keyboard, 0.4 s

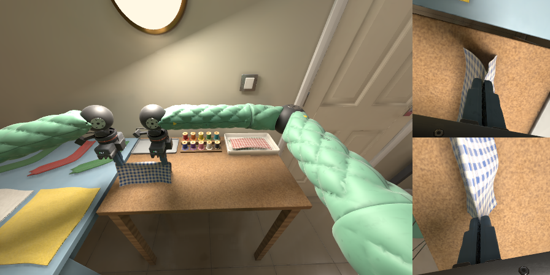R -176 424 417, 0 100 1, -5 -1 100, 2. L -359 424 409, 0 100 0, -4 0 100, 2. Base. Camera 533, 0 58 81, 100 0 0

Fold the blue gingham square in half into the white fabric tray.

R> d15 r29 w5 i2 e1 x2 L> d14 r30 w6 i2 z3
